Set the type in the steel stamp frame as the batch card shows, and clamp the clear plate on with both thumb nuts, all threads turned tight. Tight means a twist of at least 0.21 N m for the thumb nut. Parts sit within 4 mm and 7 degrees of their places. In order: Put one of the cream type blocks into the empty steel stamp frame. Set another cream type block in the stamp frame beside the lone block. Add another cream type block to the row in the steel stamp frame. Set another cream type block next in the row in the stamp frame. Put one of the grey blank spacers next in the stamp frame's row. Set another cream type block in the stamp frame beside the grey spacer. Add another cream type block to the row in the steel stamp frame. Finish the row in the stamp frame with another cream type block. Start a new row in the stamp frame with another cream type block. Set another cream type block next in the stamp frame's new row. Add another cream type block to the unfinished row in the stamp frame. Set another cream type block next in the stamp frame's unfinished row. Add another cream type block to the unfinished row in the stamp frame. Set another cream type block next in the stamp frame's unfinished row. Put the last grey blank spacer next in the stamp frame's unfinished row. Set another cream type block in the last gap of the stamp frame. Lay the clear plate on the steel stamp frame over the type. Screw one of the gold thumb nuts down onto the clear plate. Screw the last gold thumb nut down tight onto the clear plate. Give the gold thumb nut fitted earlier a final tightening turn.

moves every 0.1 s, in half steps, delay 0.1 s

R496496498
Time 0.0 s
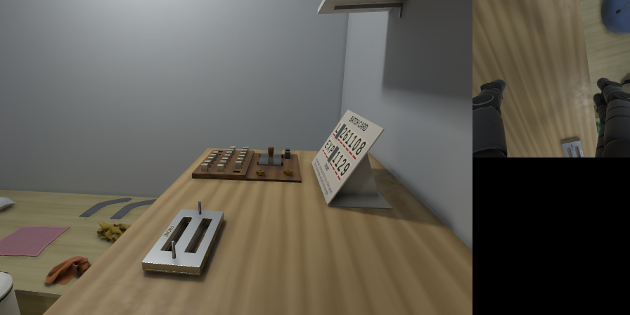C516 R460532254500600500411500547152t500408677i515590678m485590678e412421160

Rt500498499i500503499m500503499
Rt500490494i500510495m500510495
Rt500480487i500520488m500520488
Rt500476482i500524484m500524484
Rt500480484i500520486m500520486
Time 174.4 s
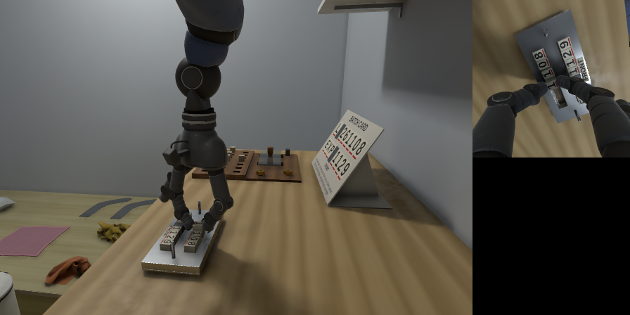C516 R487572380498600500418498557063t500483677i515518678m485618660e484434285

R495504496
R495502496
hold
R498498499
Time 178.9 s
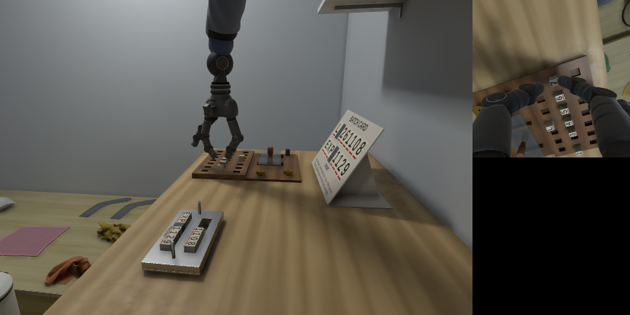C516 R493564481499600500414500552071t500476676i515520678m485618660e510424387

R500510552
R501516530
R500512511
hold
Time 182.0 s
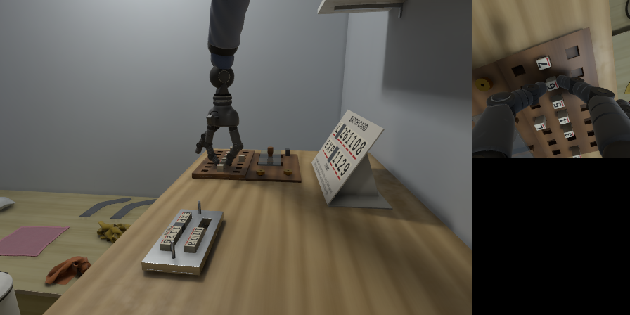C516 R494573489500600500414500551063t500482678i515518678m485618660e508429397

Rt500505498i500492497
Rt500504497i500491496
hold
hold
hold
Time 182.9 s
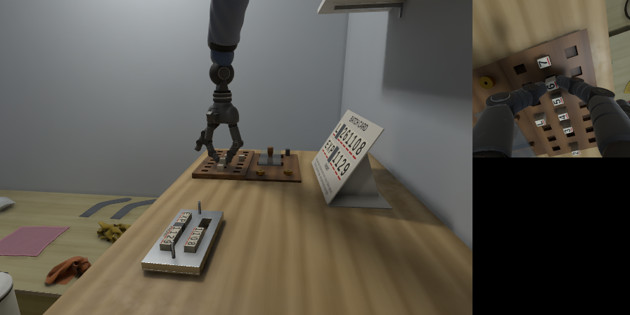C516 R494568488500600500414500551063t500481676i515516677m485618660e509427393

R494454429e512488427
R492478404500502500500e511496409
R492494391e508504400
R492498391499502502500
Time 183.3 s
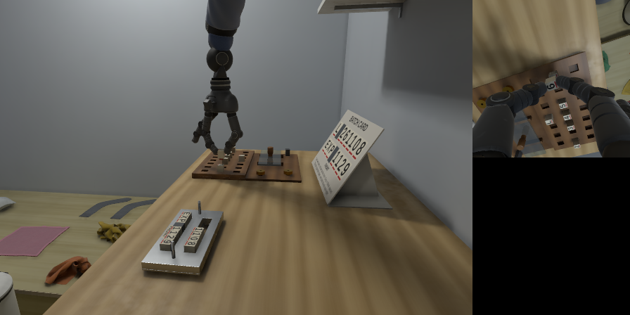C516 R493560472501600501414500552063t500481676i515516677m485618660e511426373

R492498393499502502500
R491498390
R491496390500502500500
R492496391
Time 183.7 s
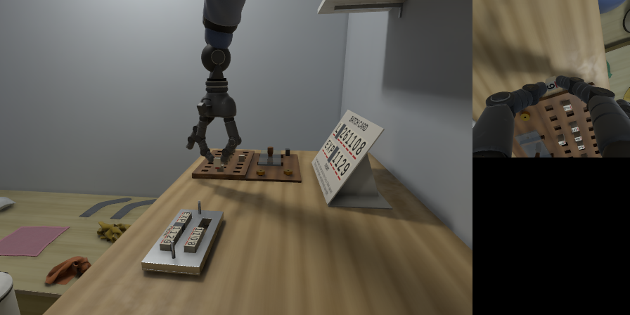C516 R491560450500600501415500553063t500481676i515516677m485618660e510428350

R492496393
R492498393497502501500e476510389
R492498391
R492498393500502500500
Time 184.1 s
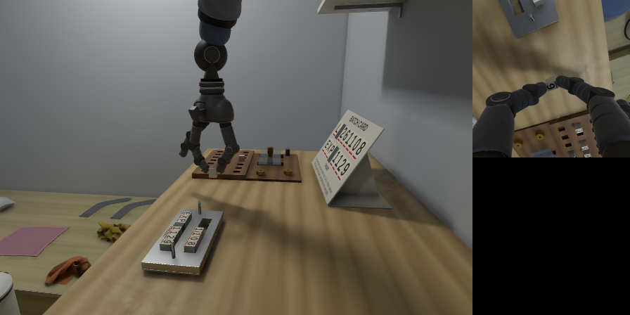C516 R490560427500600500416500554063t500481676i515516677m485618660e505430326

R492498391500502500500
R492496391e452506390
R490496392499502502500e447506392
R491498395500504500500e442502392
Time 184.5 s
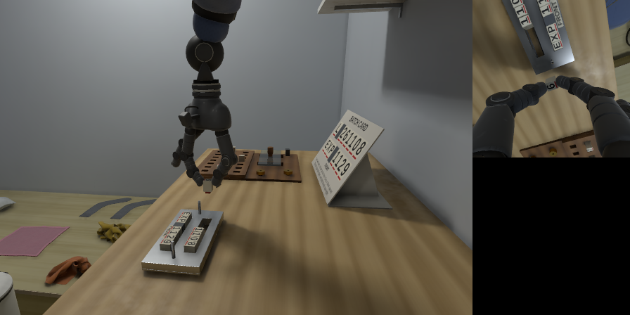C516 R489560404500600501416500555063t500481676i515516677m485618660e495431302

R492502402e444496408
R494508418e453494429
R495518448e473498461
R498526480e492508493
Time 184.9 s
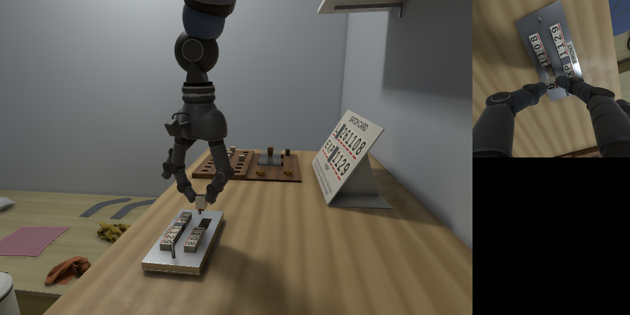C516 R487562385500600501417500556063t500481676i515516677m485618660e485430286

R500518496e501506503
R499506502
hold
hold
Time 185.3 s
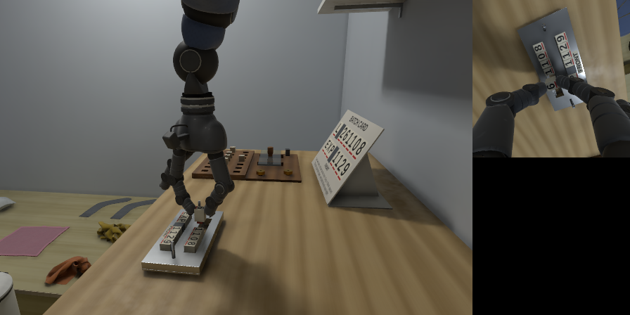C516 R487565384500600501417500556063t500481676i515516677m485618660e485430286

R498496499
hold
hold
R499498502
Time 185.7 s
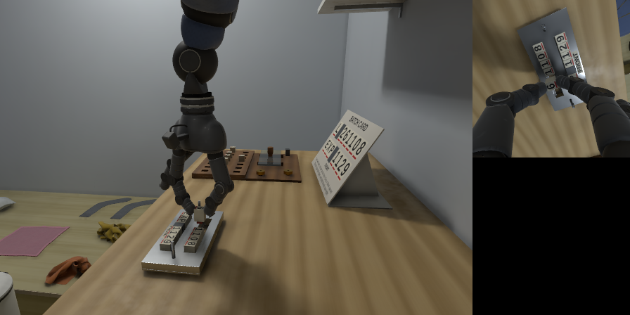C516 R487565383500600501417500556063t500481676i515516677m485618660e485430286

hold
hold
hold
R497500501
R497504501499502497500
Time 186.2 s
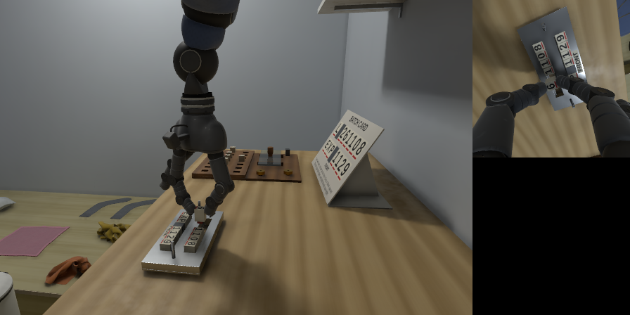C516 R487565384500600501417500556063t500481676i515516677m485618660e485430286

R497508501500502496500
R497508501
R497508501
R497508501
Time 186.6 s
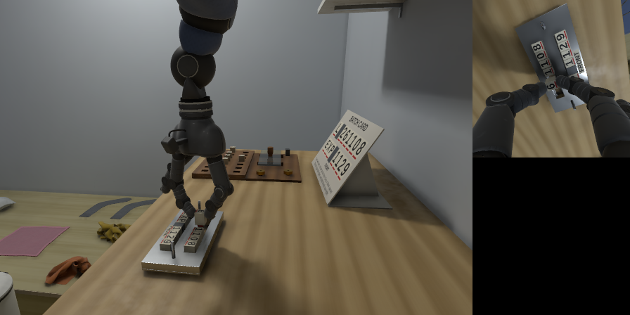C516 R487568384502600500418501557063t500481676i515516677m485618660e486430288

R497510501
R498510499
R498508499
R497506497e497508497
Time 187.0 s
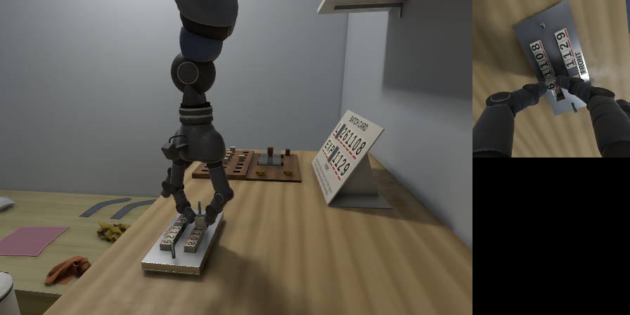C516 R487570384502600500418501557063t500481676i515516677m485618660e487430289

R497508497
R495508496
R497508497
R498506499
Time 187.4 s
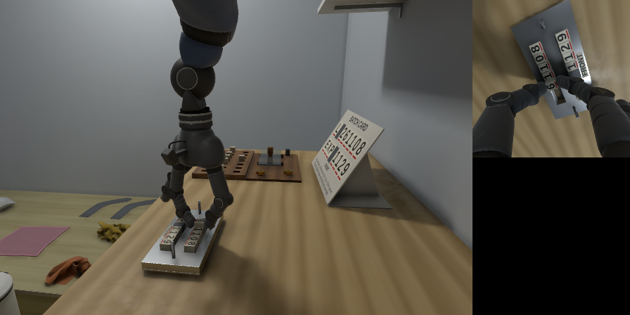C516 R487572383502600500418501557063t500481676i515516677m485618660e487431289

R497504501
R497500501
hold
hold
Rt500494500i500506500
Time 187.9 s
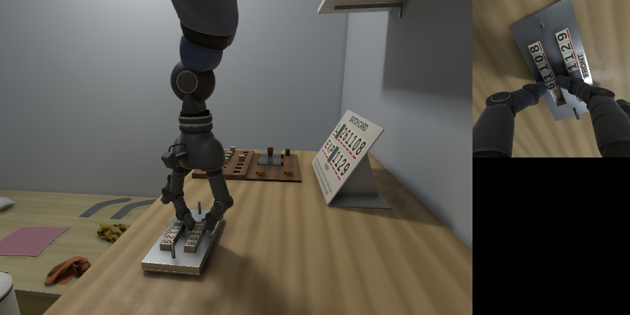C516 R487573383502600500418501557063t500481676i515516677m485618660e487431289

Rt500491500i500507500
Rt500489500i500507499
Rt500495500i500504500
Rt500501500i500500501
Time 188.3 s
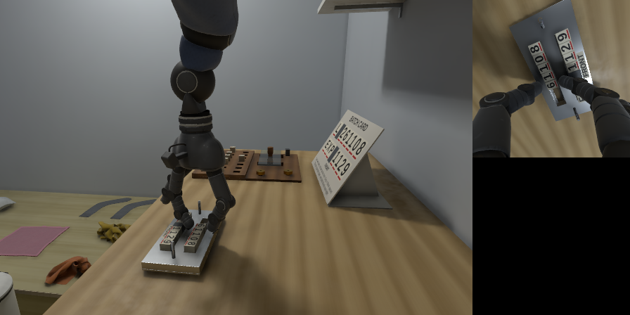C516 R487573383502600500418501557076t500472676i515523677m485618660e487431289

Rt500504500i500498501
Rt500504500i500495502
Ri500495501
Ri500498500
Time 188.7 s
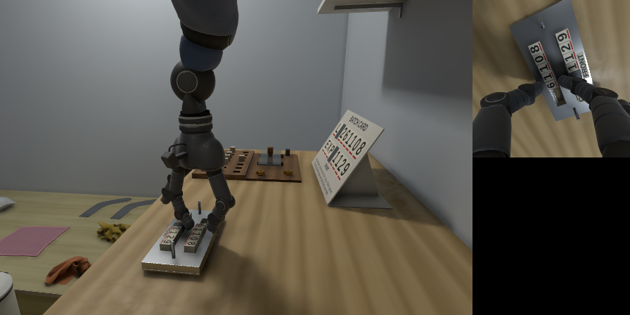C516 R487573383502600500418501557071t500476676i515519679m485618660e487431289

Ri500501499
hold
Ri500502500
R497494501
R498472504
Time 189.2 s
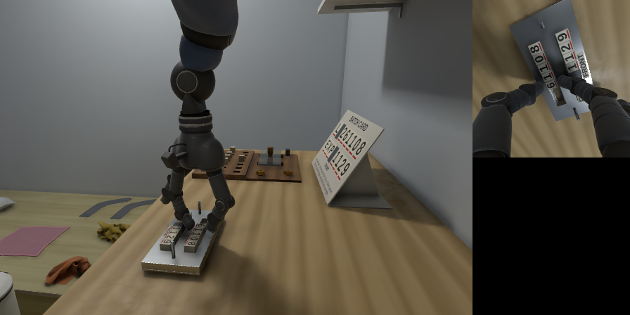C516 R487573383502600500418501557071t500476676i515520678m485618660e487431289

R500450511e495494491
R501448546e515502521
R505460584e543506569
R509478610498498499500e563502605
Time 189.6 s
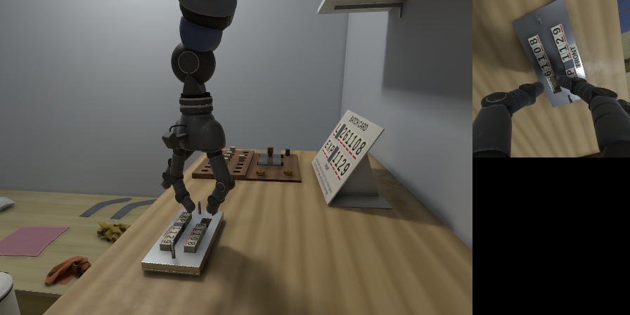C516 R488564392502600501418501557071t500476676i515520678m485618660e490431294

R509492616e563502621
R508498618500498500500e556502622
R509496616500498500500e550498622
R507498611
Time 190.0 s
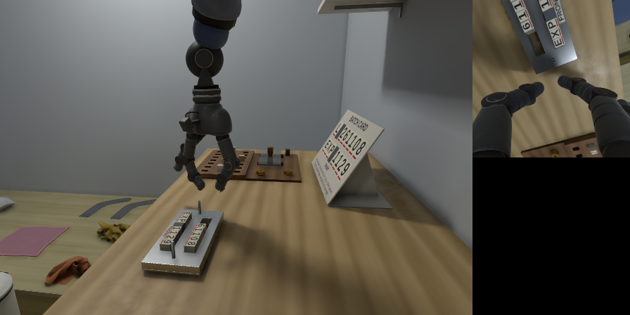C516 R490563416502600500417501555071t500476676i515520678m485618660e503431319

R507496611
R505496610502498501500
R507496611
R509496611500498500500
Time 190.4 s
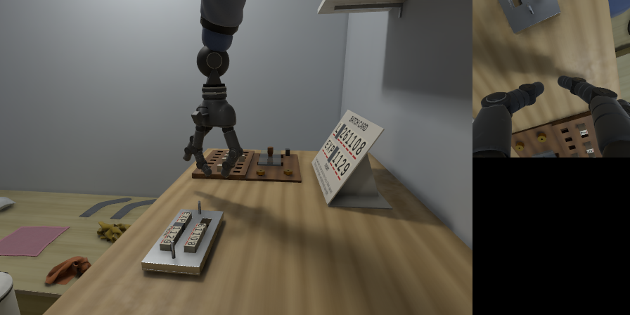C516 R492563440501600500416501555071t500476676i515520678m485618660e509429345

R509496611e514490620
R506496613e508488618
R507496611503498499500e503486616
R508496609
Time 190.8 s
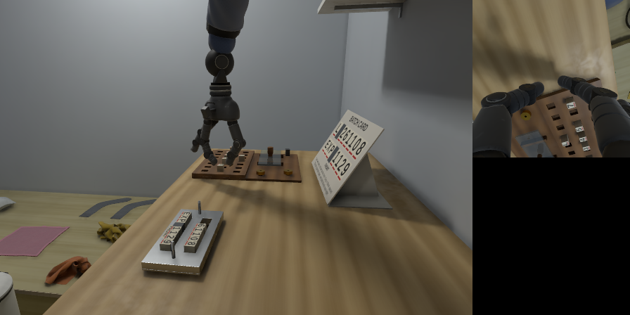C516 R495564464501600500416501554071t500476676i515520678m485618660e511426370

R509494611502498501500
R509496611
R507498611
R507496611501498498500e479496615
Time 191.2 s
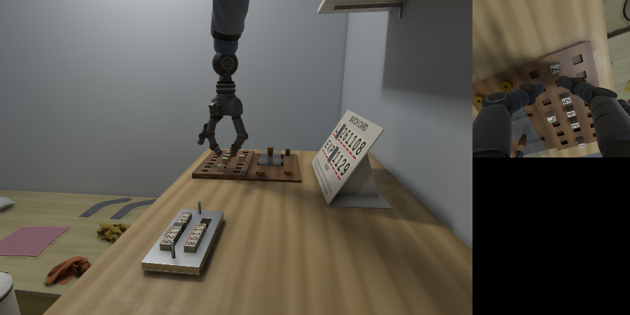C516 R497563488500600500415500553071t500476676i515520678m485618660e509426393

R507496611e473496614
R509494611e467502608
R507496611e463510606
R507496611502498501500e460510609
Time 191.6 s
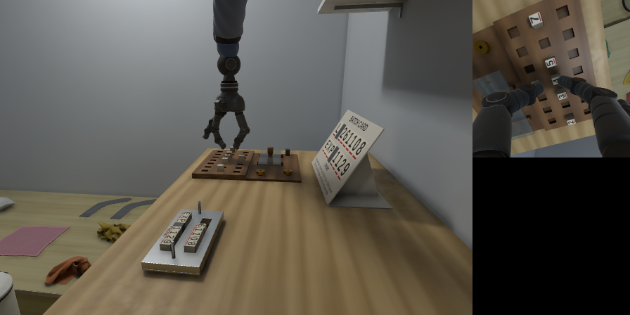C516 R499563512500600499415500552071t500476676i515520678m485618660e503425416

R508496609e455512607
R507498600e453516600
R504502586
R503510557
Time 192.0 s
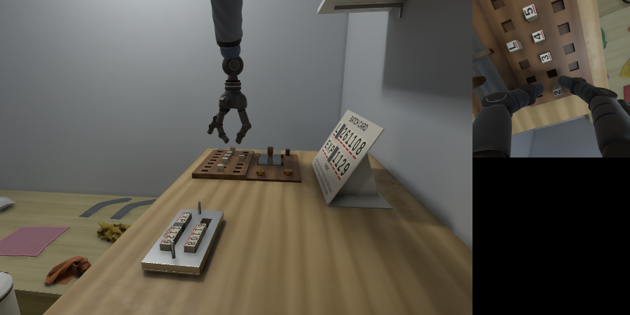C516 R501564534499600499414499552071t500476676i515520678m485618660e494427436

R502516533
R500512511
hold
hold
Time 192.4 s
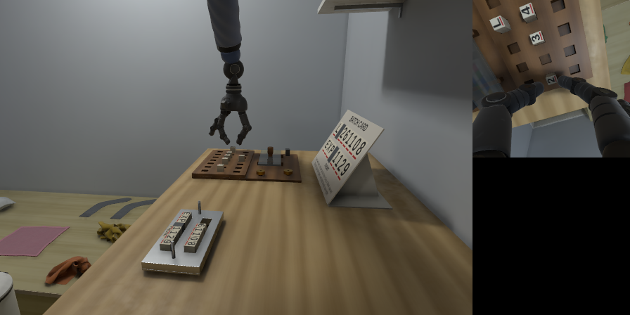C516 R502567539499600500414500551071t500476676i515520678m485618660e491429441

hold
hold
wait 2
R498496495
hold
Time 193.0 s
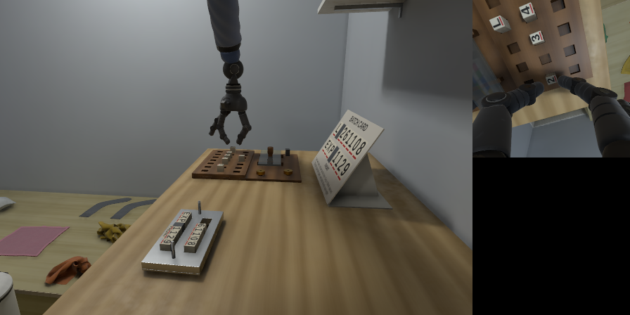C516 R501567539500600500414500551071t500476676i515520678m485618660e491429441

hold
hold
R496506498
R494516498500498500500
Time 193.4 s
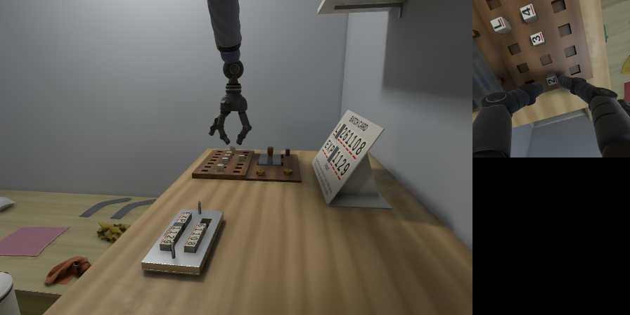C516 R501567538500600500414500551071t500476676i515520678m485618660e491430441

R494520498
R496518498
R496514498
R497508497
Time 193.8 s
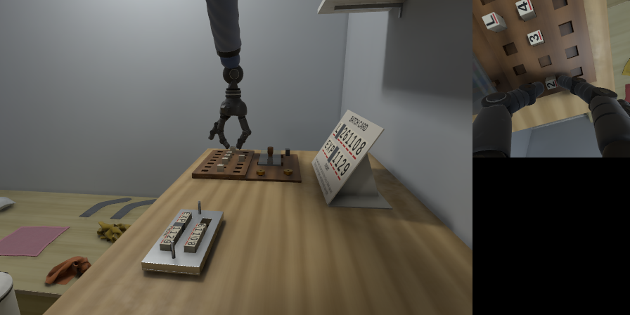C516 R501572538499600500414500551071t500476676i515520678m485618660e490432442

hold
hold
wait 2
R498496499t500506500i500496500
hold
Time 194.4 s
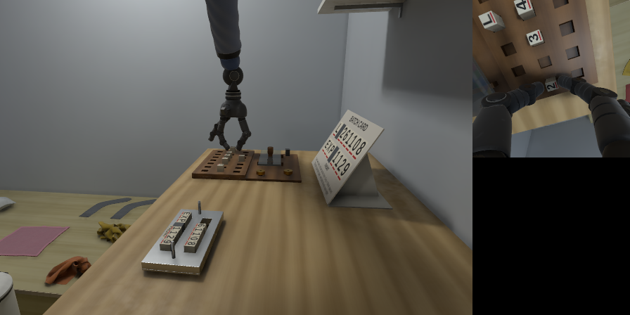C516 R501573538500600500414500551070t500477676i515520678m485618660e490433442

hold
hold
Rt500503500i500497500
Rt500504500i500495499
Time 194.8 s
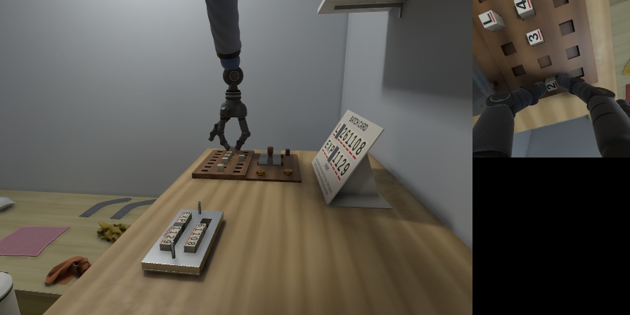C516 R501573538500600500414500551065t500481677i515518679m485618660e490433442

Rt500505500i500494499
Ri500493498
Rt500505499i500492497
Rt500504498i500492496
hold
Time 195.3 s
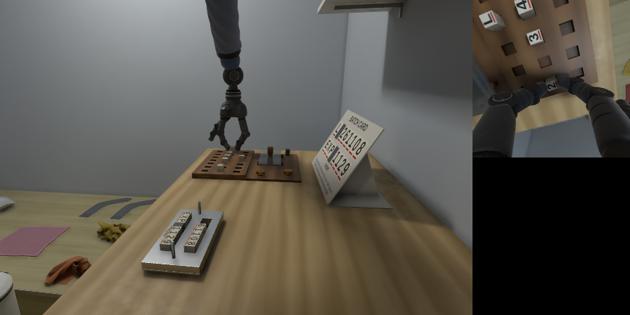C516 R501573538500600500414500551063t500482678i515517679m485618660e490433442

hold
R496478498
R496458494
R495440481e512468481
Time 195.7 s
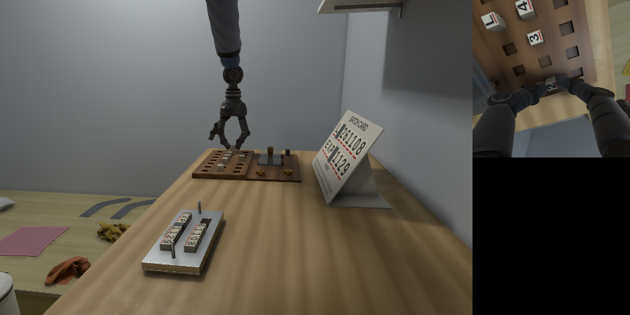C516 R501569538500600500414500551063t500482677i515517678m485618660e491431440

R496438457
R494454431
R492480404498502499500
R490494392
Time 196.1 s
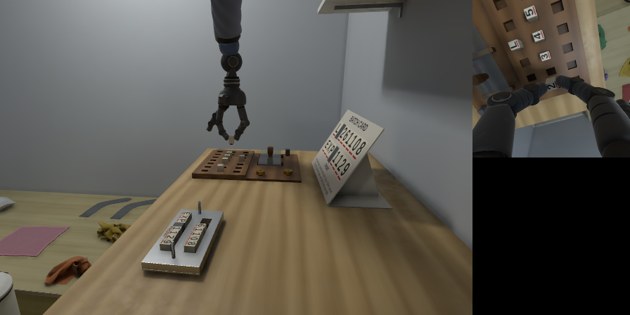C516 R500560525500600500414500551063t500482677i515517678m485618660e499425426

R489496390e538498412
R488498391499502502500e534500410
R488498391e531502409
R489496390e528504405
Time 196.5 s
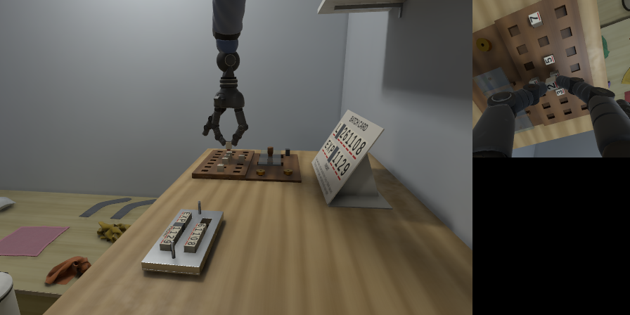C516 R498561502500600500415500552063t500482677i515517678m485618660e507424405

R489496390e523502406
R489498390500502500500
R490498392
R490498392497502501500
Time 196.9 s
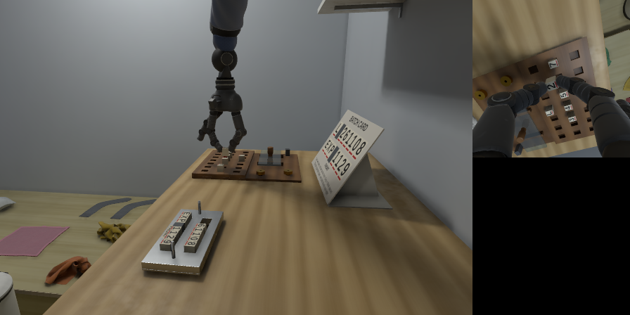C516 R496560479501600501415500553063t500482677i515517678m485618660e511425382

R488496391
R488496391
R489496390500502500500
R488498391
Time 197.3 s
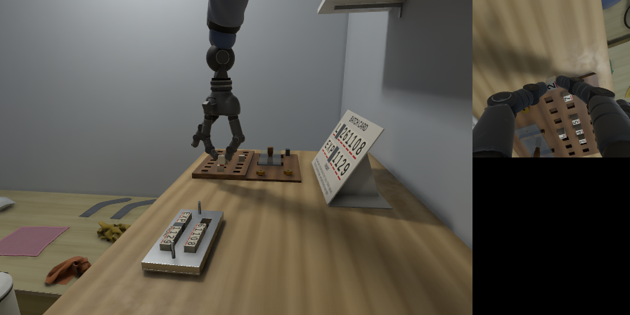C516 R494560456501600500416500554063t500482677i515517678m485618660e511427360

R489498390
R490498392e481514393
R490496392e478516390
R487496393499502502500e473514385
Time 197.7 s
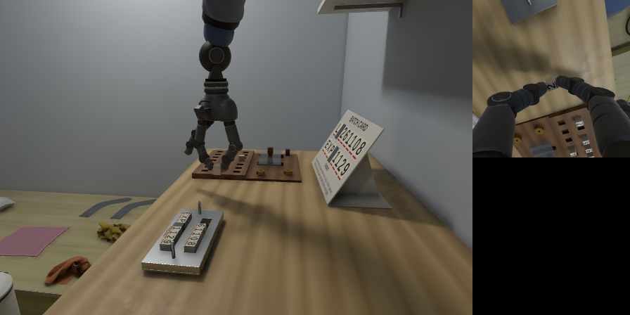C516 R492560433501600500416500554063t500482677i515517678m485618660e508430335

R488498391e467512390
R488498391e462512387
R490498392498502499500e457510392
R490498392e452508390
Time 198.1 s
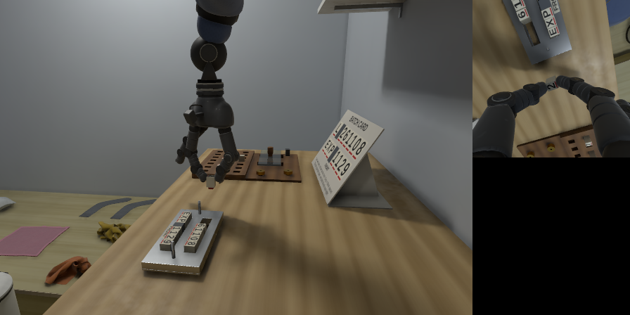C516 R490560410500600500417500555063t500482677i515517678m485618660e499432311

R489498394500502500500e445504391
R490502403e445502402
R490508418e454498427
R494518450e475500462
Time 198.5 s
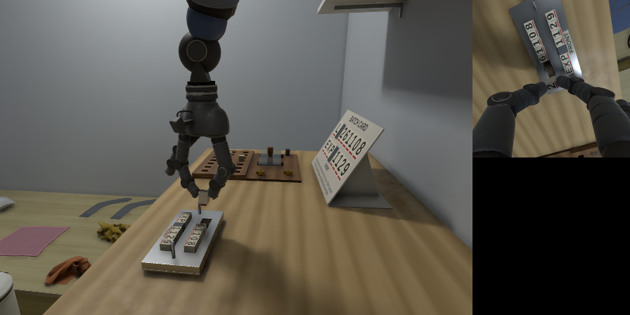C516 R488561390500600501417500556063t500482677i515517678m485618660e488433291

R498526480e493504491
R500518496
hold
R497498501
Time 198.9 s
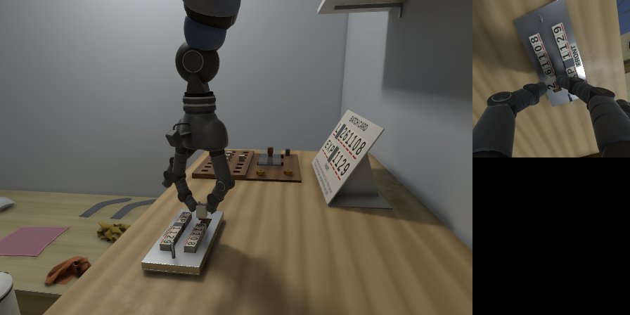C516 R488565387500600500417500556063t500482677i515517678m485618660e487433289

hold
hold
hold
R499498502
R498498504
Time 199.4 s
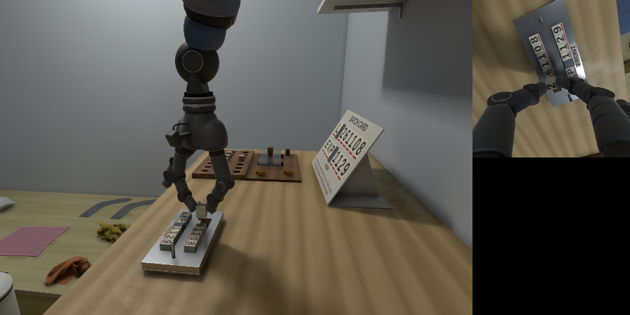C516 R488565387500600500417500556063t500482677i515517678m485618660e487433289

hold
hold
hold
R497500501499502497500
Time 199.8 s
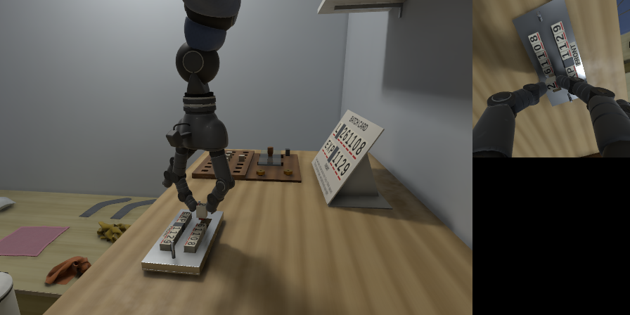C516 R488565388500600500417500556063t500482677i515517678m485618660e487433290

R496504500500502494500
R496508500501500492500
R498508499
R498508499
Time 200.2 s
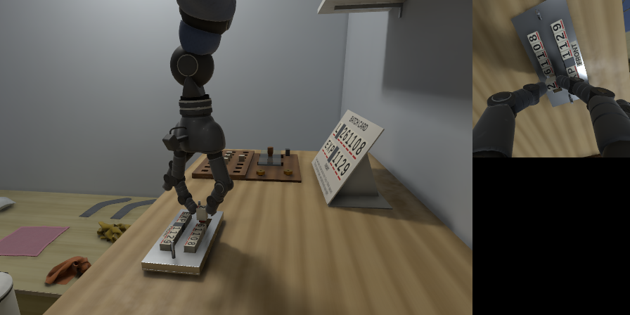C516 R488567388504600500417503556063t500482677i515517678m485618660e488433290

R497510501
R497510501
R498508499
R499508497
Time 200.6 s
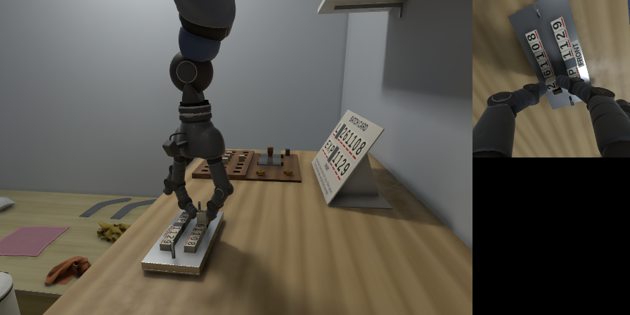C516 R488570388504600500417503556063t500482677i515517678m485618660e489433292

R497508497
R497506497e497508501
R497506497e498506499
R496506498e500504504
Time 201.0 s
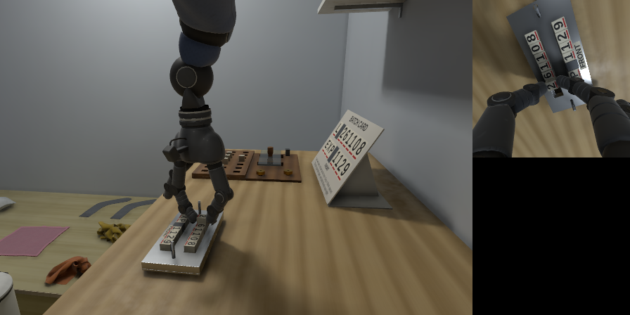C516 R488572387504600500417503556063t500482677i515517678m485618660e489433292

R497506501e502504505
hold
hold
hold
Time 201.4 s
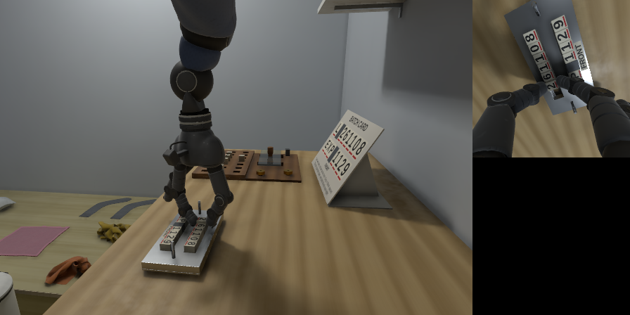C516 R488573387504600500417503556063t500482677i515517678m485618660e489434292

Rt500490500i500503500
Rt500492499i500504500
Rt500493497i500506500
Rt500495499i500503500
Rt500499500
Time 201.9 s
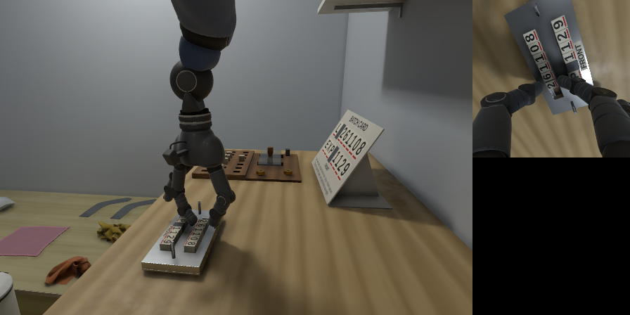C516 R488573387504600500417503556073t500474675i515521678m485618660e489434292

Rt500501502i500499501
Rt500503501i500499500
hold
Rt500502500
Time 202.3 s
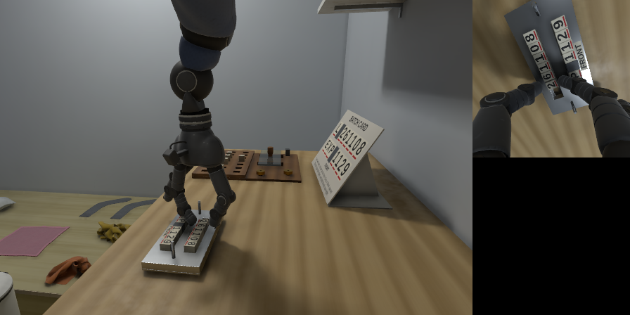C516 R488573387504600500417503556071t500476677i515520678m485618660e489434292

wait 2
R499474502
R501450507500502500500e493494491
R512442533500510500500e507500514
R528450565500516500500e530502553
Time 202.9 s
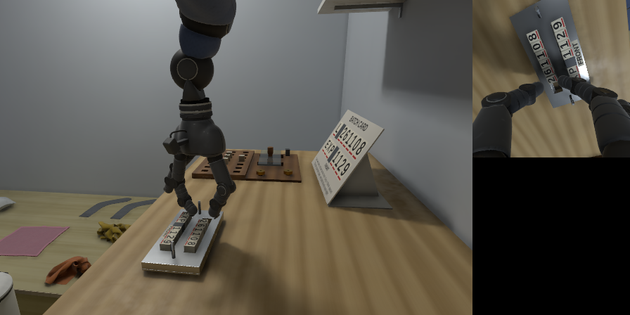C516 R489565390504600501419503559071t500476677i515520678m485618660e489433292

R540470587498522499500e548504584
R546488599497526501500e554500600
R546498601499528502500e550500605
R544498600500528500500e546494605
